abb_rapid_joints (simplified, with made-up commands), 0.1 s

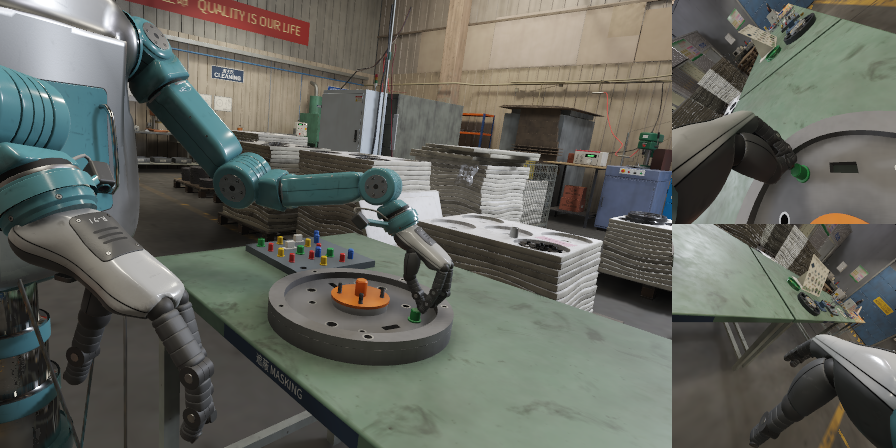R joints 19 11 -11 121 6 -96 15, 470 -207 138, 0 0 -100, 100 0 0, 96, tips 15 -12 123, 21 106 124, 4 106 125. L joints 40 14 -8 66 21 -63 -6, 625 285 58, 1 -1 -100, -99 12 -2, 0, tips 15 -45 121, 22 -49 124, 7 -47 121. Torso joints 352. Base. Camera 693 -434 342, -31 93 -21, 94 34 9
T_ROB_R: MoveAbsJ [19.2,11.2,-11.4,120.5,5.7,-95.6,15.5], v10, fine, tool0;
T_ROB_R: g_MoveTo 96.0;
T_ROB_R: Set_thumb [15.0,-12.0,123.1];
T_ROB_R: Set_index [21.2,105.6,124.3];
T_ROB_R: Set_middle [4.0,106.3,125.3];
T_ROB_L: MoveAbsJ [40.4,14.4,-7.5,66.1,20.8,-62.6,-6.4], v10, fine, tool0;
T_ROB_L: g_MoveTo 0.0;
T_ROB_L: Set_thumb [15.0,-45.3,121.1];
T_ROB_L: Set_index [21.7,-48.7,124.2];
T_ROB_L: Set_middle [6.8,-46.8,121.2];
Set_torso [352.0];
Set_base [0.0,0.0,0.0];

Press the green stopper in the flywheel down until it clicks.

T_ROB_R: MoveAbsJ [19.7,11.1,-11.5,120.2,5.6,-95.8,15.5], v20, fine, tool0;
T_ROB_L: MoveAbsJ [39.9,14.3,-7.8,65.4,20.5,-62.4,-6.4], v150, fine, tool0;
T_ROB_L: Set_thumb [17.0,-70.3,101.1];
T_ROB_L: Set_index [22.7,-39.7,118.2];
T_ROB_L: Set_middle [2.3,-41.8,116.7];
Set_torso [351.0];
Set_base [-0.2,0.0,0.0];
